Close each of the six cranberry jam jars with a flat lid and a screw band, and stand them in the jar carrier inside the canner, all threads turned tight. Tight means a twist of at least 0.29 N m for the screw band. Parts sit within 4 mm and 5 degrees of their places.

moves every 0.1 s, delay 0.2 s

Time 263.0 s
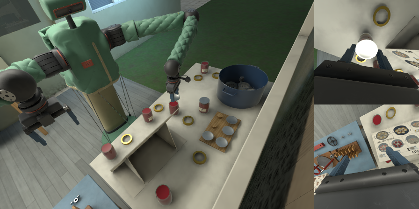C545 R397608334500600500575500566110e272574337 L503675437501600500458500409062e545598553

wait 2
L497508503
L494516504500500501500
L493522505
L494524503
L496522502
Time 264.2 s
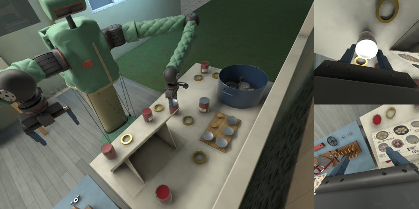C545 R397608334500600500575500566110e272574337 L500687439500600500458500409062e545604552

hold
hold
hold
Re503498500 L500493501e500492499
L501486499
L504481494
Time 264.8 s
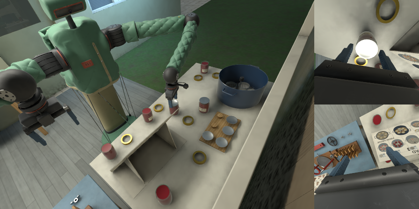C545 R397608334500600500575500566110e272574337 L500687439500600500458500409076e545604552

L509482487
L518491475
L527501464e501497473
Re503500499 L533507455e501499464
L536509451e499501461
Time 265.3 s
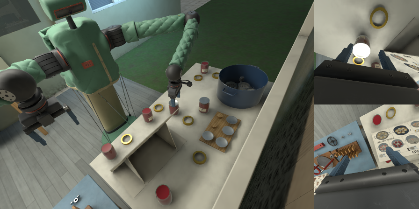C545 R397608334500600500575500566110e272574337 L506680431500600500458500409076e545601549

L537510450e497503457
L537508450e496503457
L537509449499500499500e494505454
L536508450e493506456
L534510454e492509457
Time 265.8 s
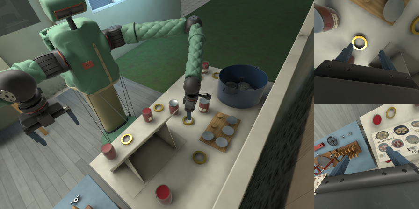C545 R397608334500600500575500566110e273575337 L527684405499600501458500409076e545602528

L531509457e490507458
L524516468e491510467
L516519479e493511477
L508518491e495509486
Re504498498 L503514498e498506492
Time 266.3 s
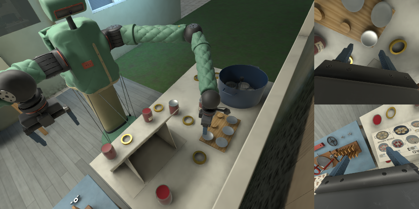C545 R397608334500600500575500566110e272575337 L543690383499600501458500409076e541607507

L501507500
hold
L500499500
hold
hold
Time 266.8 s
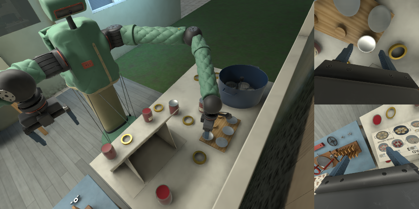C545 R397608334500600500575500566110e272575337 L544695381500600500458500409076e540609504

hold
L500505501
L500511501
L500518501
L500521501
L500518501
L500512501
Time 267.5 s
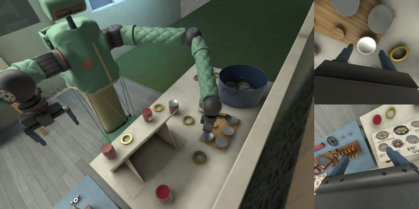C545 R397608334500600500575500566110e272575337 L544699381500600500458500409076e540612503

hold
hold
hold
L500500501500500500484
hold
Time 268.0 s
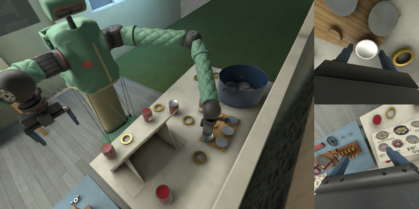C545 R397608334500600500575500566110e272575337 L545705381500600500458500409076e540615502

hold
L500501501499500500496
hold
L500500502500500500500
hold
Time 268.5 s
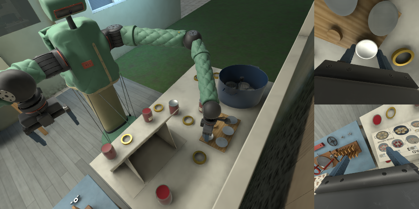C545 R397608334500600500575500566110e272575337 L545705381500600500458500409062e540615503

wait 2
L499493501
L498484504e501488500
L491474511
L483469521
L472469533
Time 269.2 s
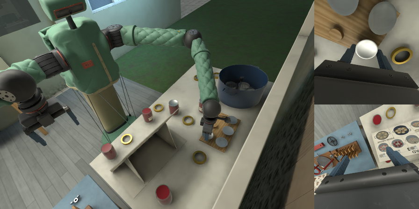C545 R397608334500600500575500566110e272575337 L544701382500600500458500409062e540612504

Re504500499 L463470540e509482534
L458470542e507479533
L454469542
L452472539
L449476537e502486520
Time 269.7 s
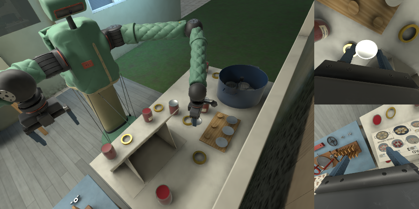C545 R396608334500600500575500566110e272575337 L528685398501600499458499409062e544603520

L445484535e501490513
L442492533e500494506
L437498531e500497500
L436502527e499499491
L436502522e498499482
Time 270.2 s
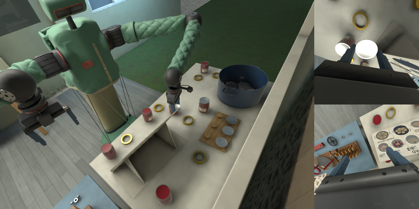C545 R397608334500600500575500566110e272575337 L503674414501600499458500409062e545597531

L438503518e497499476
L446503514e496500474
L455502511e495499474
L469500506e496499480
L481501504
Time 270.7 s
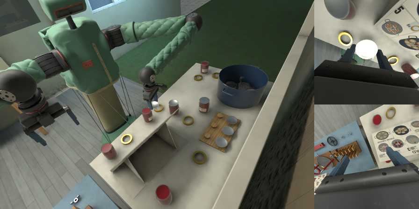C545 R397609334500600500575500566110e273575337 L470674425501600500458500409062e544597522

L491502503
hold
L500501501
hold
hold
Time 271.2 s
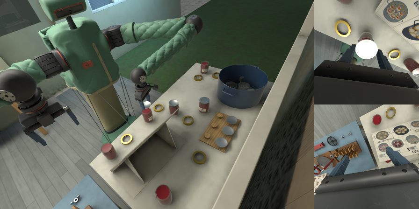C545 R397608334500600500575500566110e273575337 L458674427500600500458500409062e543597516

hold
L497507502
L495515504
L494523504
L495525504
L497522503
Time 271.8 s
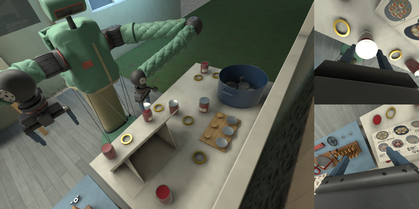C545 R396608334500600500575500566110e272575337 L456678427500600500458500409062e543599515

L499517502e499506497
L500509501e500501499
L500503501500500500514e499498498
hold
hold
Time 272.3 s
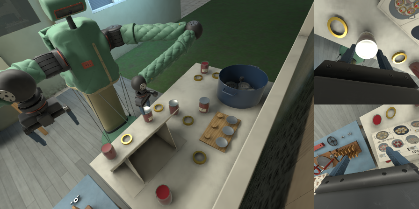C545 R397608334500600500575500566110e272575337 L455687428500600500458500409062e543605513

hold
hold
hold
L501493501
L503486501
L509481502
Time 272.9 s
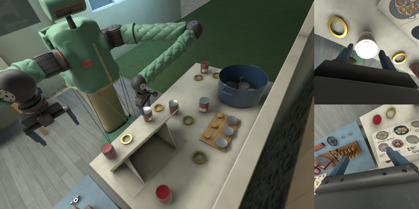C545 R397608334500600500575500566110e272575337 L455687428500600500458500409076e543604513

L518482503
L535488503
L550496503e506492539
L559502500
L564503497
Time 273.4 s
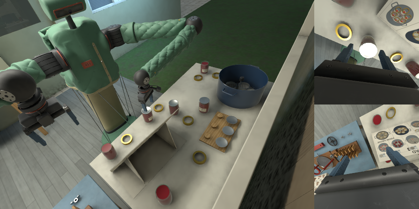C545 R396608334500600500575500566110e272575337 L461679428500600500458500409076e544600522

L563504493
L562504489e501498519
L561505483e500497507
L561505478
L559505473
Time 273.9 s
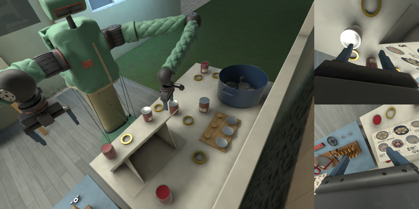C545 R397608334500600500575500566110e272575337 L496680426499600500458500409076e546600539

L555506470e499502482
L552507464e498502472
L549507459e497504466
L545507455e495504458
L542507452e493505454
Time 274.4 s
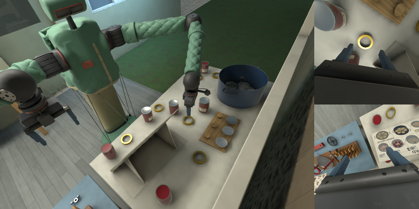C545 R397608334500600500575500566110e273575337 L528683412499600501458500409076e545601534

L538506449e490505448
L534506448e488508446
L529507448e485509445
Re504500498 L524508451e482510446
L516512462e483512455
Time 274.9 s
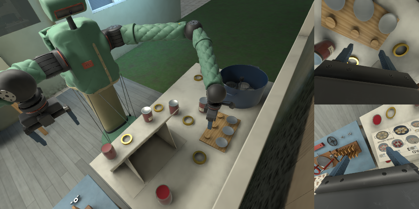C545 R397608334500600500575500566110e272575337 L549686390499600501458500409076e542605510

L510517473e486512466
Re503499500 L505519487
L501515496499500499500
L499505499
hold
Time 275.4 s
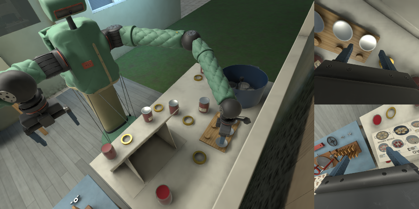C545 R396609334500600500575500566110e272576337 L561694370499600501458500409076e536611490

hold
hold
hold
hold
L500505501
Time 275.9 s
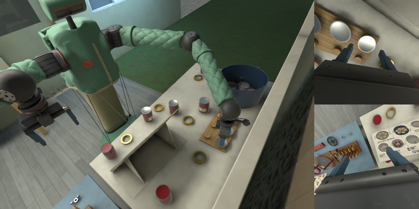C545 R396608334500600500575500566110e272575337 L560695369500600500458500409076e536611490

L500511500
L500519500
L500521500
L500519501
L499512501
hold
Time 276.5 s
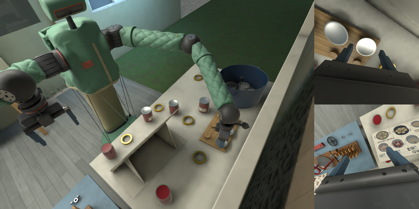C545 R396608334500600500575500566110e272575337 L560702369500600500458500409076e535615489

hold
L500500501500500500484
hold
hold
L500501502500500500496
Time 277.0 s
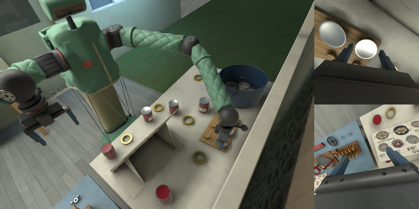C545 R396608334500600500575500566110e272575337 L560705369500600500458500409068e534617488

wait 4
L500493501
L497485499
L489478493e497486492
L479477485
L465478473
